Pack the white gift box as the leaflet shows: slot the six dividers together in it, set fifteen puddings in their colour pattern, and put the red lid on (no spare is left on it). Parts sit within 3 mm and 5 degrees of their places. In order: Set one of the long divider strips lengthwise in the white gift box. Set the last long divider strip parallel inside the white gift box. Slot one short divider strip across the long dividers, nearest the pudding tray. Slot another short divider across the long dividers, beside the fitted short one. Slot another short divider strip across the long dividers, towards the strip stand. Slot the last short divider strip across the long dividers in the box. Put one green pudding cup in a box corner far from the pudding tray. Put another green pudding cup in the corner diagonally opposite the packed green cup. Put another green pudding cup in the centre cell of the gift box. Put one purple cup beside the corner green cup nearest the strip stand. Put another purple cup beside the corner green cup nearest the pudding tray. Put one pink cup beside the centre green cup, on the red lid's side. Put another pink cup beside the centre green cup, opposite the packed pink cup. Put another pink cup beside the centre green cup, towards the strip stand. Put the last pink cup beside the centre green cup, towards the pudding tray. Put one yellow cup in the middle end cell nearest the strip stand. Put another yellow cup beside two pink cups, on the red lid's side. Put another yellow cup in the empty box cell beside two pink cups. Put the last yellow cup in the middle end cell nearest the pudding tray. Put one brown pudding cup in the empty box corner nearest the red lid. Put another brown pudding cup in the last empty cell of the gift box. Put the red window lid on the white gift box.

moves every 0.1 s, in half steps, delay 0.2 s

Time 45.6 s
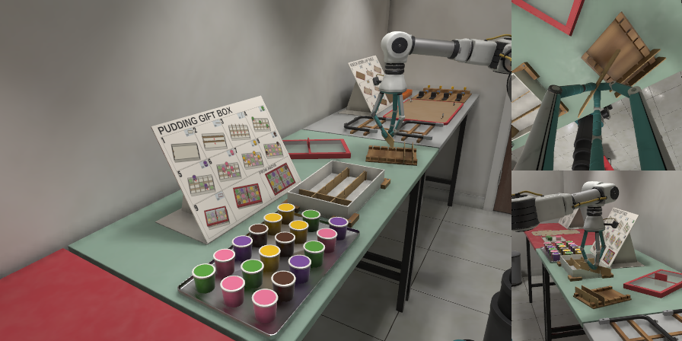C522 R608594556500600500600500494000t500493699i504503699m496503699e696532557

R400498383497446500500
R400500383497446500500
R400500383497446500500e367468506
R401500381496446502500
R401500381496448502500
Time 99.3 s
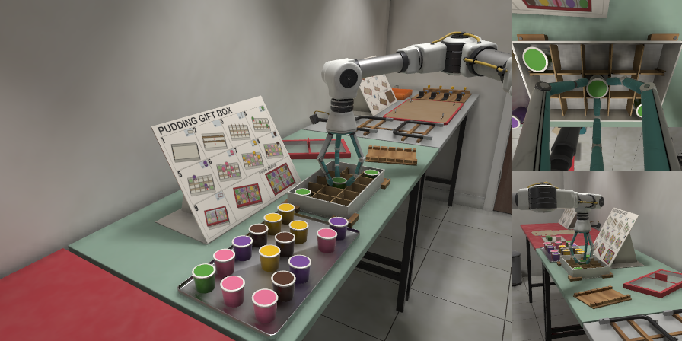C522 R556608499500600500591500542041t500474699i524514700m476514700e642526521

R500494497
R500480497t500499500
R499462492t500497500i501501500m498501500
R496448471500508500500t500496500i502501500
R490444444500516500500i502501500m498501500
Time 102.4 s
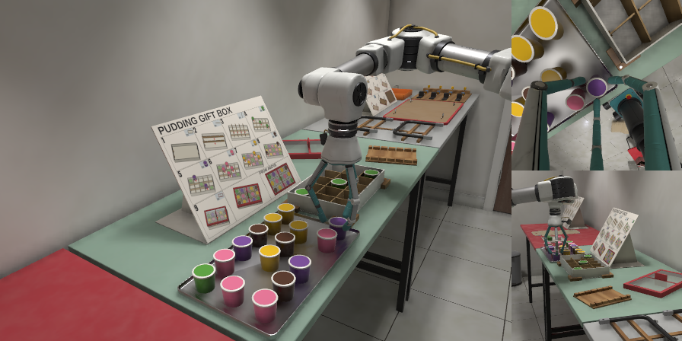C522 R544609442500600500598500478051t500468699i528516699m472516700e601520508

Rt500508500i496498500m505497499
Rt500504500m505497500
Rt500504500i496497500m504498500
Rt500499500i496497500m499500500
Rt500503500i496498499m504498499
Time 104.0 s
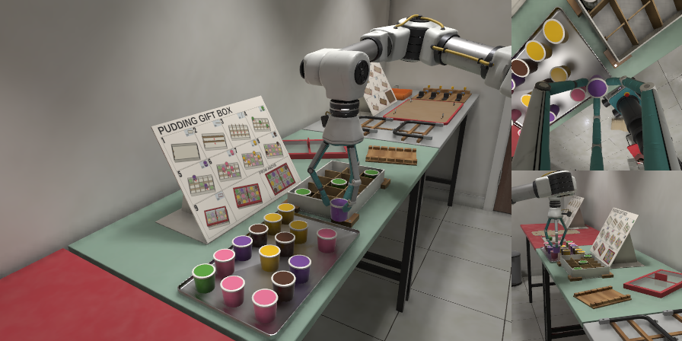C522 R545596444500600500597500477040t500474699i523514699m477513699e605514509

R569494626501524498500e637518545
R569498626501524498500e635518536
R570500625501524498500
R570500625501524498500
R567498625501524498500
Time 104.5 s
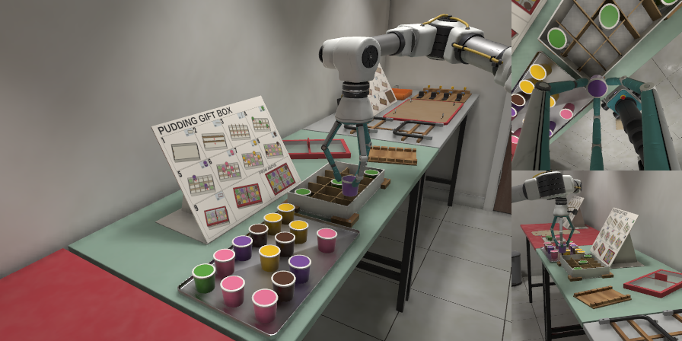C522 R558593469500600500592500461040t500474699i523514699m477513699e635516519

R568498623501524498500
R565502621501522498500
R560508611501520498500
R545530583500516500500e576526497
R530550551
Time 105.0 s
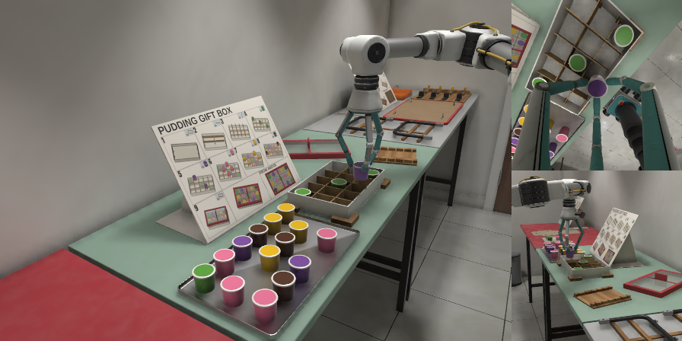C522 R570593491500600500586500449040t500474699i523514699m477513699e654522521

R515558523
R505556507
R503548500503500500500
R501540498
R503526497
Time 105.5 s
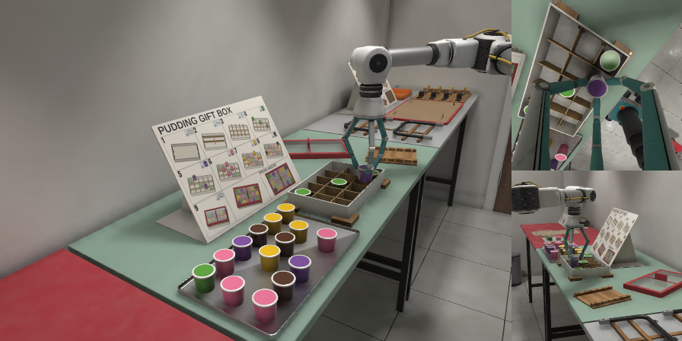C522 R576603503500600499582499443040t500474699i523514699m477513699e663527520

hold
hold
hold
R500498497
hold
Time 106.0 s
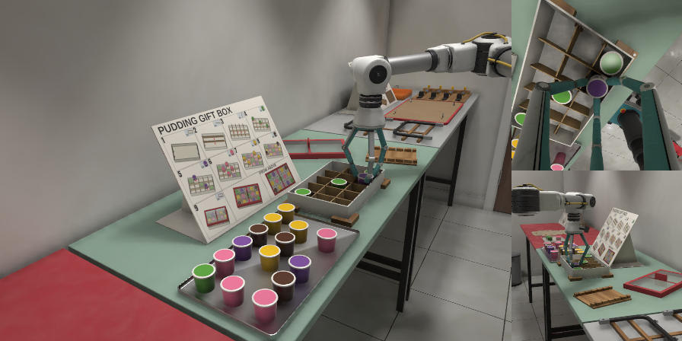C522 R576607503500600500582500443040t500474699i523514699m477513699e663528521

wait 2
R500500497
R498504496t500506498i493496498m507495498
Rt500502500i498499500m502498500
Rt500499500i501500500m499500500
R500500497t500499500i501501500m499501500
Rt500498500i502501500m499501500
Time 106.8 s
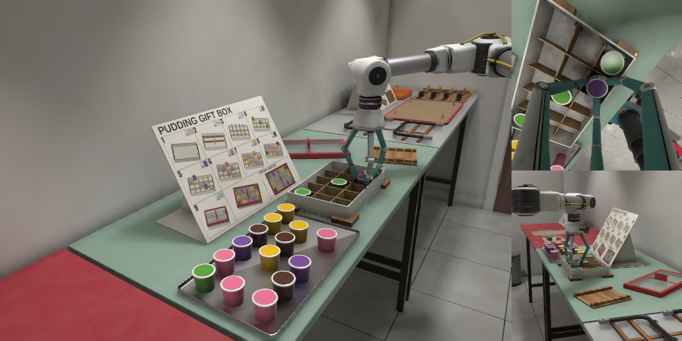C522 R576608503500600500582500443041t500474699i524514699m477513699e662528521

hold
R500494497
R500478497
R498458493t500497500i502501500m497502500
R483446467t500496500
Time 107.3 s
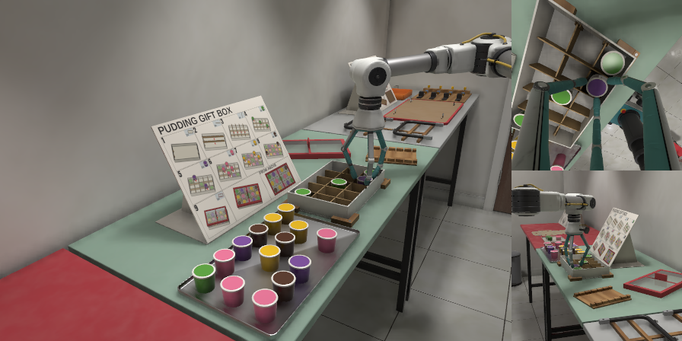C522 R576608503500600500582500443045t500471699i526515699m476514699e662528521

R466446438i502501500m497502500e453472502
R447460405e419466502
R434476383
R428490371
R425496366500498500500
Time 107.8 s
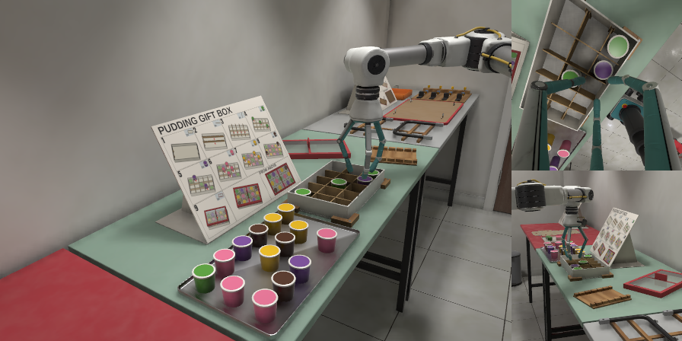C522 R569600491500600500582500443052t500468699i528516699m472516699e652522521

R423498364e368478483
R423498364499498502500e366476473
R423498364
R423498364
R423498364499498502500
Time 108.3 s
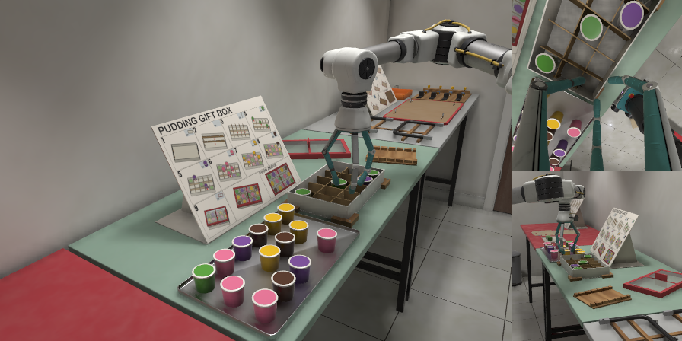C522 R554599466500600501583500444052t500468699i528516699m472516699e625517517

R423500364
R423500364e371490430
R425498363499498502500
R425498363
R425498363
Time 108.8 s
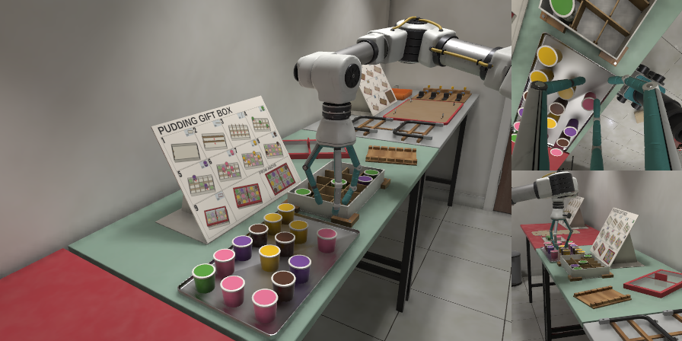C522 R539599440500600500583500444052t500468699i528516699m472516699e598515504

R423500364500498500500
R425500366
R432500377
R441504393499498502500
R458512423
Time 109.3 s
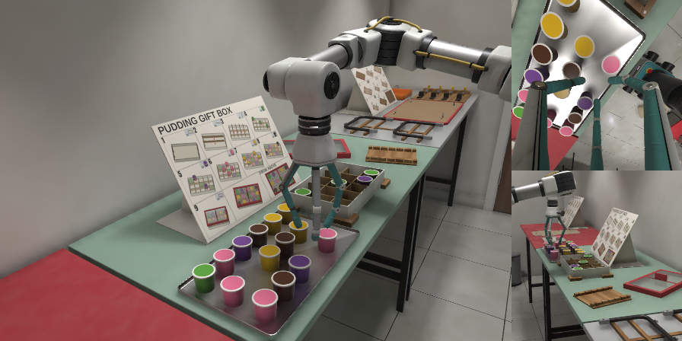C522 R524600415501600501584499445052t500468699i528516699m472516699e575515485

R475522450
R486520473
R495512488
hold
hold
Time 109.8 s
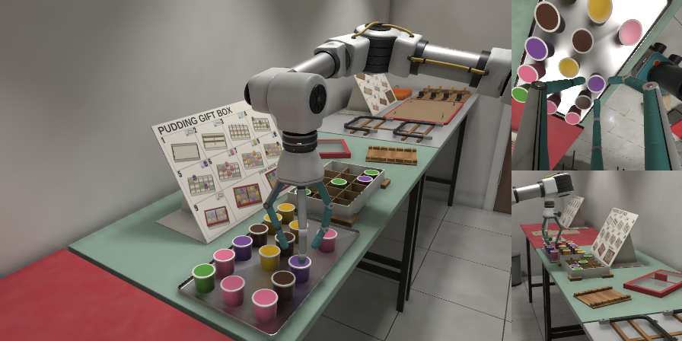C522 R518603405501600500584499446052t500468699i528516699m472516699e569517476

hold
R501512498e498502499
R500524497
R498532499
R498532499
R500524500
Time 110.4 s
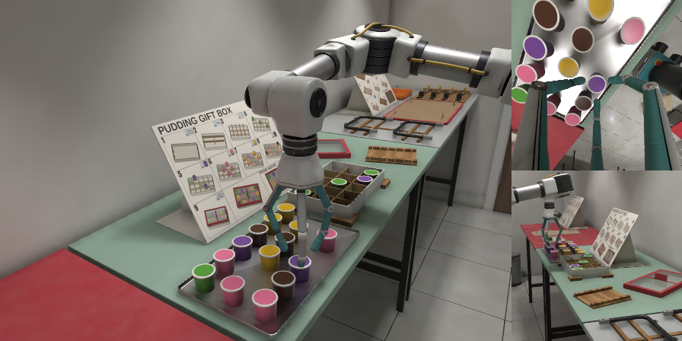C522 R518605404500600500584500446052t500468699i528516699m472516699e569517476

R501514498502500501500
hold
Rt500502500i498498500m502499500
Rt500508500i496497500m504497500
Rt500504500
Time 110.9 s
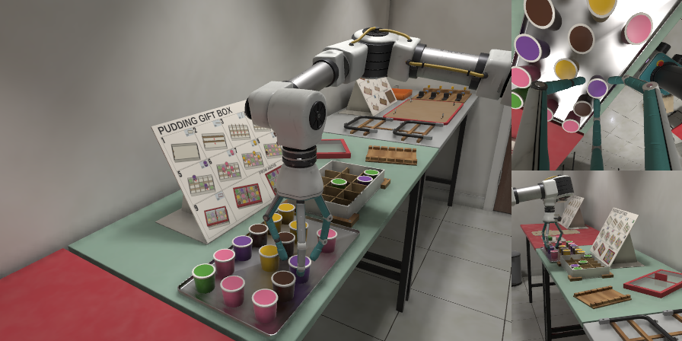C522 R518609405500600500584500446052t500468699i528516699m472516699e568519476

Rt500504500i496498500m504497500
Rt500499500i495498500m504498500
Rt500501500i498499500m502499500
Rt500505499i493496498m507497498
Rt500509498i489494497m511494497
R501496498
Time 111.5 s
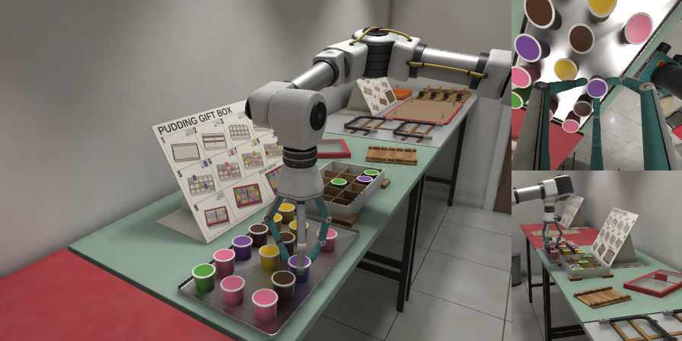C522 R518609405500600500584500446042t500473699i524513700m476513700e568519476

R501478498i489494497
R501452498
R502420501500498500500
R504400514500494500500
R511412549500484500500
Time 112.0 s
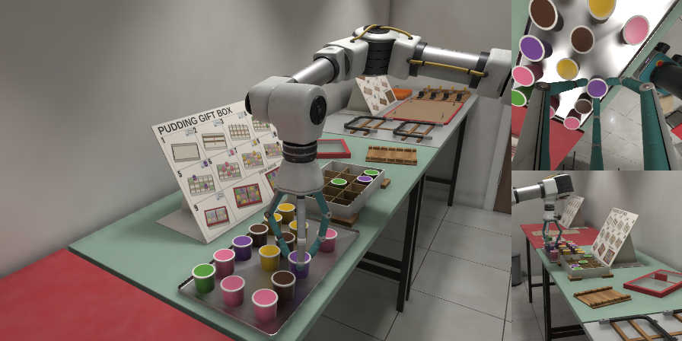C522 R518606405500600500584500446040t500474699i523513700m477513699e568518476

R520440591500472500500
R527470620500462500500
R530488635500458500500
R531494639501456498500
R530498641501454498500
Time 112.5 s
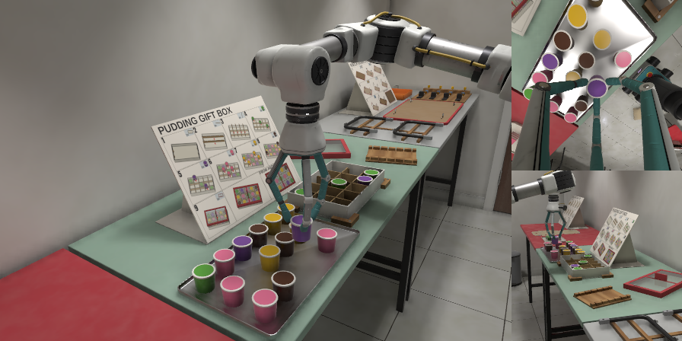C522 R520593418499600500591500459040t500474699i523513700m477513699e576512485

R532498642501454498500e589516581
R530500641500454500500e590516573
R532498642501454498500e592516568
R532498642503454500500e595514562
R532498642503454500500
